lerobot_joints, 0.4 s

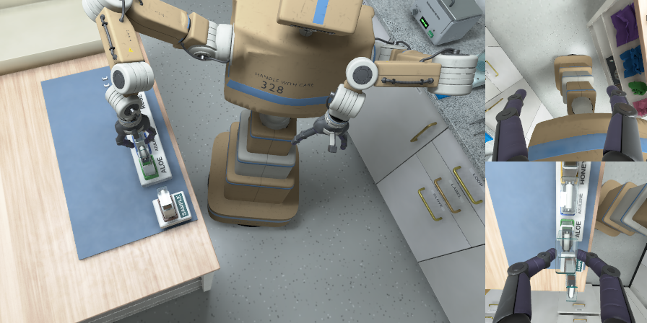R joints -12 129 14 118 -69 32 19, 295 -451 250, 0 0 -100, -41 91 0, 25, tips 0 -21 145, 0 21 146. L joints 138 9 -96 114 -69 43 -70, 270 84 311, 0 0 -100, 0 -100 0, 126, tips 0 75 146, 0 -74 147. Torso joints 543. Base. Camera 771 -207 1269, -40 6 -91, -6 99 10
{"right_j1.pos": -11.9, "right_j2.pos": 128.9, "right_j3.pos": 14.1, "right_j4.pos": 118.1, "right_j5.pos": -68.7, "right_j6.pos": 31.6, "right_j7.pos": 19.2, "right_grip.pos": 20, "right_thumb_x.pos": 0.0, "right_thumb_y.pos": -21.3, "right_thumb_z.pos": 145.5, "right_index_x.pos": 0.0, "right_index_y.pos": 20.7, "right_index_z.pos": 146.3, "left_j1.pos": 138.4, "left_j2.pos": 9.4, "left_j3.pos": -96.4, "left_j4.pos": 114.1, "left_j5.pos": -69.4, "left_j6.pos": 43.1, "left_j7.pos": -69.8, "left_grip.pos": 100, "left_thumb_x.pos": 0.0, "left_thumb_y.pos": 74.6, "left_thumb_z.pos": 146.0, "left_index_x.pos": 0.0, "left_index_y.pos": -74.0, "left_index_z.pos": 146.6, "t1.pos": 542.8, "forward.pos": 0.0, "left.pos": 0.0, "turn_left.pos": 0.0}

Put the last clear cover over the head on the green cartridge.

{"right_j1.pos": -12.6, "right_j2.pos": 128.1, "right_j3.pos": 14.1, "right_j4.pos": 119.1, "right_j5.pos": -67.7, "right_j6.pos": 30.3, "right_j7.pos": 19.5, "right_grip.pos": 9, "right_thumb_x.pos": 0.0, "right_thumb_y.pos": -8.8, "right_thumb_z.pos": 141.2, "right_index_x.pos": 0.0, "right_index_y.pos": 2.1, "right_index_z.pos": 139.4, "left_j1.pos": 138.4, "left_j2.pos": 9.4, "left_j3.pos": -96.3, "left_j4.pos": 114.2, "left_j5.pos": -69.4, "left_j6.pos": 43.1, "left_j7.pos": -69.8, "left_grip.pos": 100, "left_thumb_x.pos": 0.0, "left_thumb_y.pos": 74.6, "left_thumb_z.pos": 146.0, "left_index_x.pos": 0.0, "left_index_y.pos": -74.0, "left_index_z.pos": 146.6, "t1.pos": 542.8, "forward.pos": -0.1, "left.pos": -0.1, "turn_left.pos": 0.0}
